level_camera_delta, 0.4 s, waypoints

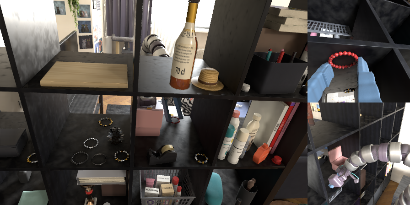R 207 640 945, 35 79 -50, 87 -7 49, 61. Camera 660, 5 51 86, 100 -9 0

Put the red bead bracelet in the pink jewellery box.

R500500500500500500490
